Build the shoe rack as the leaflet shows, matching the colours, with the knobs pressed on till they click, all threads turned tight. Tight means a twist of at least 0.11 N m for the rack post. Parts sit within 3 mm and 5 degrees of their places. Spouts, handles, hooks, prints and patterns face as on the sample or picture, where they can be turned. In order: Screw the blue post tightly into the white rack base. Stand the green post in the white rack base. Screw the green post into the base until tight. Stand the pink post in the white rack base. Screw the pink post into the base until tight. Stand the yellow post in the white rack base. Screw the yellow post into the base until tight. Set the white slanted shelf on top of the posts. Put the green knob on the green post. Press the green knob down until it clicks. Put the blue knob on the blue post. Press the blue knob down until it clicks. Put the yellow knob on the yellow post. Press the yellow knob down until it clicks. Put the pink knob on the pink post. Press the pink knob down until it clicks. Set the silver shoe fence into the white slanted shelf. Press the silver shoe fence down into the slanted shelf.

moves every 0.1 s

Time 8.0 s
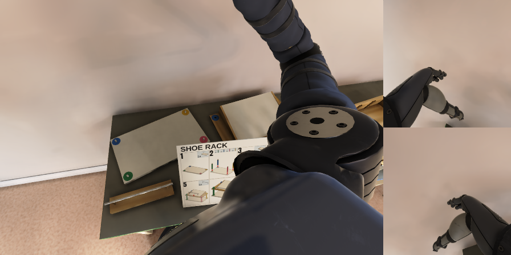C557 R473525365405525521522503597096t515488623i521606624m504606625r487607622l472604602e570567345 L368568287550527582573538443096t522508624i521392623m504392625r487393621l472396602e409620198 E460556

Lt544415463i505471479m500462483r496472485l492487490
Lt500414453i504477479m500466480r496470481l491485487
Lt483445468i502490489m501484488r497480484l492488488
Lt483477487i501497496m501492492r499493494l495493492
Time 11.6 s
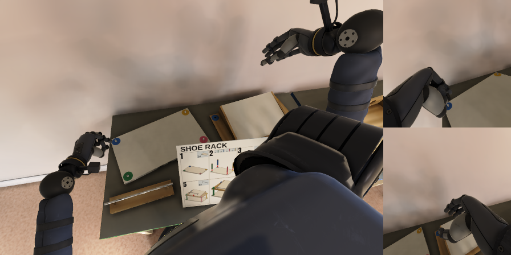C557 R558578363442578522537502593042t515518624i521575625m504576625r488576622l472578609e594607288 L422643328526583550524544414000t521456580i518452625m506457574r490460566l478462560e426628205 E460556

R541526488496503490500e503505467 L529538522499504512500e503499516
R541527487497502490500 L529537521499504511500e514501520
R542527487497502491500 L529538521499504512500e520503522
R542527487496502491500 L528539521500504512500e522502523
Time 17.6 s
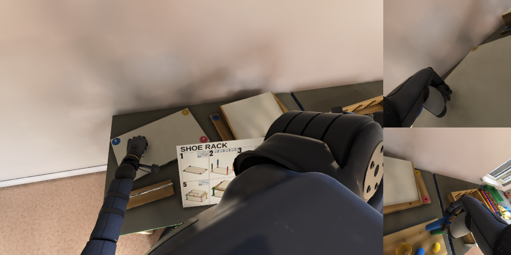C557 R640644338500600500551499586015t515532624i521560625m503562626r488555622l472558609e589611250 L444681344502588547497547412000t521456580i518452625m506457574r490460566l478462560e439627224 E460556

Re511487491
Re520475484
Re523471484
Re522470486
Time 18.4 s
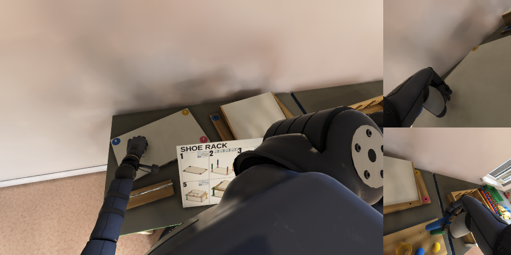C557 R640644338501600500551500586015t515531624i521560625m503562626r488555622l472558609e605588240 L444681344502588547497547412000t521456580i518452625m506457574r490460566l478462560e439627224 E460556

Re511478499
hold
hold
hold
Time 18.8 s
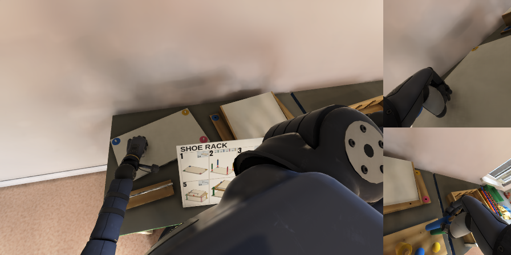C557 R640644338500600500551499586015t515531624i521560625m503562626r488555622l472558609e608582240 L444681344502588547497547412000t521456580i518452625m506457574r490460566l478462560e439627224 E460556

R490496502500498500500e497506500 L499505500
R478492504500495500500e492515498 L499510500
R465491508500493500500e485526499 L499511498e494498503
R455491510500491500500t500515495i500492497e479535503 L499510496
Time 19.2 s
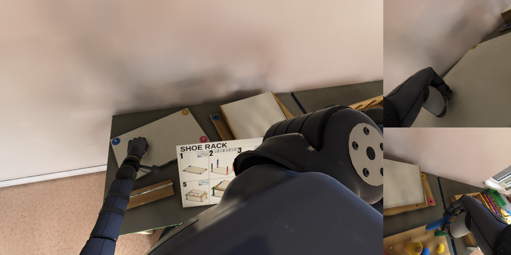C557 R631641340500600501546499589015t515531624i521560625m503562626r488555622l472558609e604589240 L444683344502588547497547412000t521456580i517452625m506457574r490460566l478462560e437626225 E460556

R450491511500489500500t500517494i500490496e476539507 L499511493
R449492512500489500500t500518494m501491496e476537511 L499514492
R449492514500489500500e484524511 L499514494i500503499
R448492514500489500500t501519494i499491497 Li500504499
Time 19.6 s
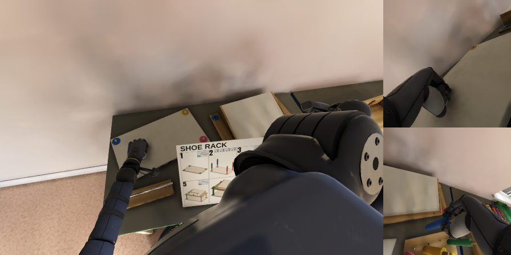C557 R609637346500600501531499595015t514531624i521559625m504563626r488555622l472558609e594603244 L444684343502587549497549413000t521456580i517447626m506457574r490460566l478462560e437627225 E460556

R448493514499489500500 Li501507498
R448493514499489500500t502516494i499492497 Li501506498
R447492514500489500500t502518494i499491497 Li501507498
R447492514500489500500t502516495i499492497 Li501508498
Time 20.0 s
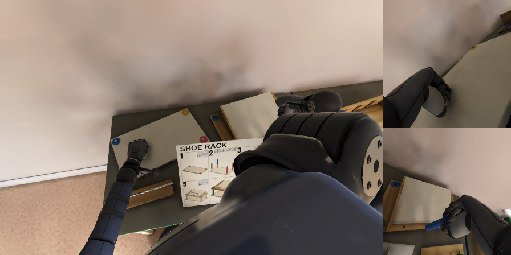C557 R586634352501600501514499599015t515531624i521559625m504563626r488555622l472558609e594606251 L444684343502587549497549413000t521456580i516447626m506457574r490460566l478462560e437627225 E460556

R448492513500489500500t501512497i500494498m501492497 Li501510497
R448493512500489500500 L498513496
R447494512500489501500t501514496
R447494511500489501500t501513496 Li502511496
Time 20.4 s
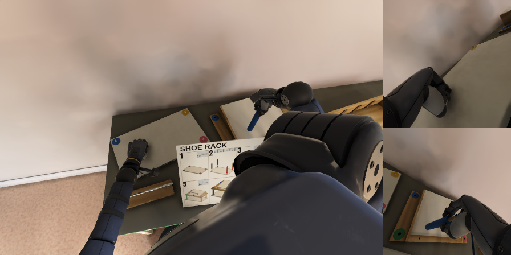C557 R563631357501600501497499600015t515531624i522559625m504563626r488555622l472558609e594609262 L444684343502587549497549413000t521456580i516448626m506457574r490460566l478462560e437627225 E460556

R447494509500489500500 Li502511496
R447496508500489500500t502515495i499493498
R446497506500489500500t502517494i499492497m500491496
R446498504500489500500t502519494i499491497m500490496 Li501509497
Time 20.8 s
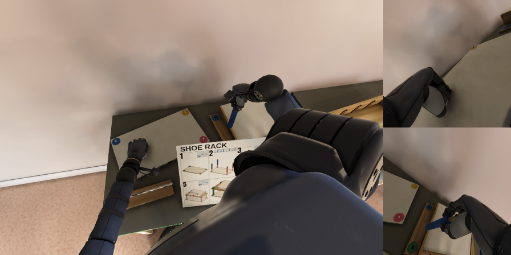C557 R540629360501600502481499598015t515531624i521560625m504563626r488555622l472558609e592611278 L444684343502587549497549413000t521456580i517450625m506457574r490460566l478462560e437626225 E460556

R446499503500489500500 Li502510497
R446500502500489501500
R446500501500489501500 Li502512495
R448501501500490500500 Li502514495
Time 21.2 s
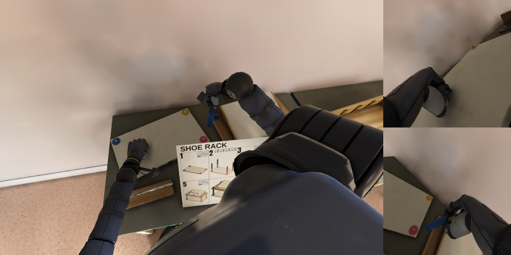C557 R519629361501600502466498594015t515532624i521560625m504563626r488555622l472558609e584614294 L444684343502587549497549413000t521456580i517448626m506457574r490460566l478462560e437627225 E460556

R458502500500492500500
R467502499500493501500
R473502499500494501500t502515495i499492497m501491496 Li502515494
R476502499500495501500t501512496i499494498m501492496 Li501516494
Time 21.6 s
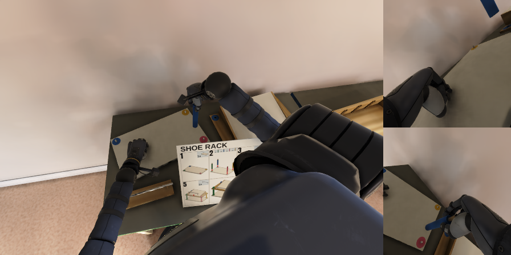C557 R501630360500600502454498589015t515531624i521560625m504563626r488555622l472558609e575616302 L444684344502587550497550413000t521456580i520449626m506457574r490460566l478462560e437626225 E460556

R484501500500497500500 Li500516493
hold
Rm500492497 Li496511495
Li500512494
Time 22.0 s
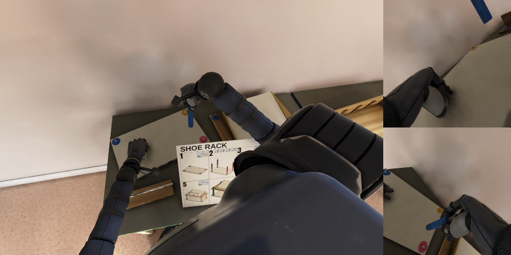C557 R497630360500600502452498588015t515531624i521560625m504562625r488555622l472558609e572617304 L444684344502587550497550413000t521456580i519455624m506457574r490460566l478462560e437626225 E460556

Li501511495
hold
R498501502 Li502510495
R497502502
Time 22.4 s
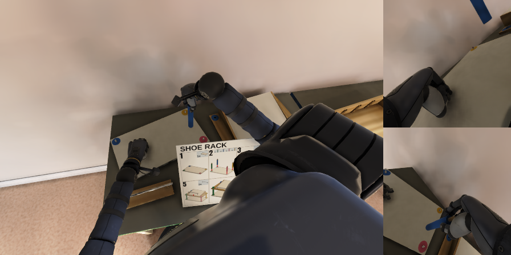C557 R497630360500600502452498588015t515531624i521560625m504562625r488555622l472558609e572617304 L444684344502587550497550413000t521456580i517454624m506457574r490460566l478462560e437627225 E460556

Li502509496
Li502512494
R499500502 Li502512495
hold
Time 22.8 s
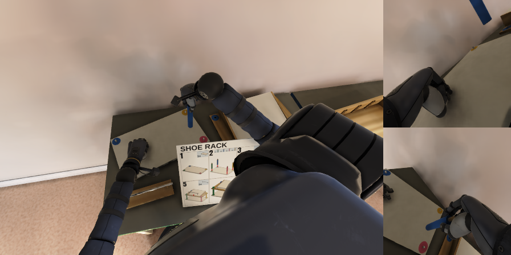C557 R496630360500600502452498588015t515531624i521560625m504562625r488555622l472558609e572617304 L445684344502587550497550413000t521456580i517454624m506457574r490460566l478462560e437627225 E460556

Re508493506 Li502510496
Re519481517
Re524472523
Re524468525 Li501509496
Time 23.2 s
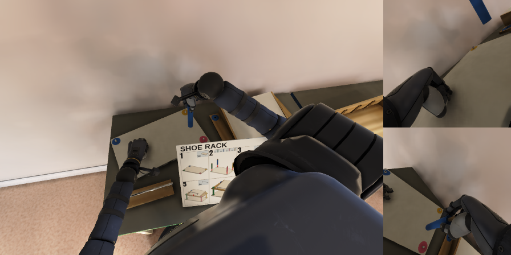C557 R497630360501600503452498588015t515531624i521560625m504562625r488555622l472558609e579610310 L444684344502587549497550413000t521456580i518454624m506457574r490460566l478462560e437627225 E460556

Re521465525
Re518464524
Re514464522 Li502509496
R498500501e511465521 Li500507497
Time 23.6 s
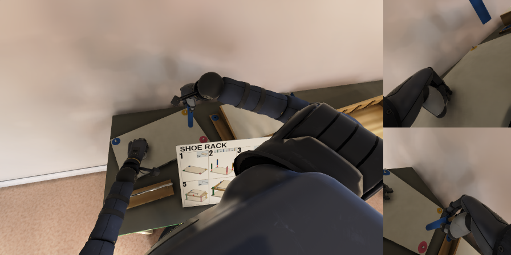C557 R496630360501600503452498588015t515531624i521560625m504562625r488555622l472558609e586594320 L444684343502587549497549413000t521457580i518455623m506457574r490460566l478462560e437627225 E460556

Re508467519 Li500506497
Re505469517
Re503471515 Li500506497
Re503475512 Li500505497
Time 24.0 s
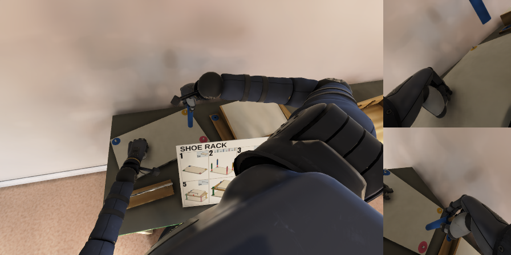C557 R496630360500600502452498588015t515531624i521560625m504562625r488555622l472558609e589580328 L444684344502587549497549413000t521457580i518455623m506457574r490460566l478462560e437627225 E460556

Re501478510
Li499504498
hold
Li499503498
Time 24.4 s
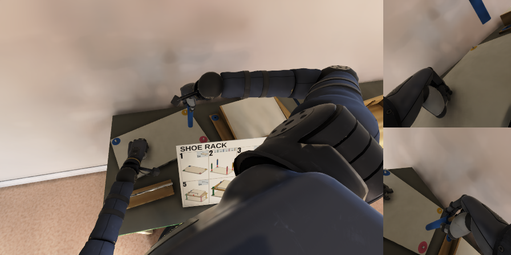C557 R496630360500600503452498588015t515531624i521560625m504562625r488555622l472558609e589575331 L444684344502587549497549413000t521457580i518455624m506457574r490460566l478462560e437627225 E460556

hold
Li499505497
R496501501 Li499504498
R486502500500497500500
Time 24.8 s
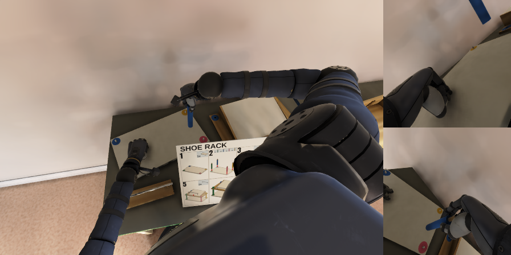C557 R496630360500600502452498588015t515531624i521560625m504562625r488555622l472558609e588576331 L444684343502587549497549413000t521457580i518454624m506457574r490460566l478462560e437627225 E460556

R477503499500495500500 Li499503498
R472503499500495500500 Li498502498
R469503499500494500500
R460503498500492500500e467523508 Li498501499
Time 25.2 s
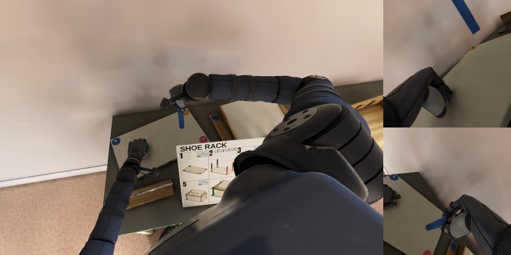C557 R485631359500600502445498583015t515531624i521560625m504562625r488555622l472558609e580585333 L444684343502587549497549413000t521457580i517454624m506457574r490460566l478462560e437627225 E460556

R450505496500490500500e458525509
R446505496500489500500e453523508 Li497500499
R445505496500489500500e453519506 Li497500499
R446506496501490500500t501515496m501491496e453515505 Li497499499
